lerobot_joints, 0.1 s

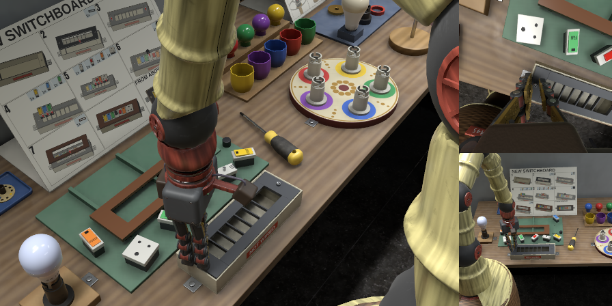R joints 12 7 47 108 -1 18 -38, 423 -82 842, -1 0 -100, 46 -89 0, 14. Torso joints 248. Camera 27 243 1533, 51 -52 -68, -72 -69 -1
{"j1.pos": 11.8, "j2.pos": 7.0, "j3.pos": 46.5, "j4.pos": 108.4, "j5.pos": -0.7, "j6.pos": 18.1, "j7.pos": -38.3, "grip.pos": 11, "t1.pos": 248.3}

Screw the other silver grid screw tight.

{"j1.pos": 11.6, "j2.pos": 6.9, "j3.pos": 46.4, "j4.pos": 109.0, "j5.pos": -0.5, "j6.pos": 17.5, "j7.pos": -69.3, "grip.pos": 11, "t1.pos": 248.3}
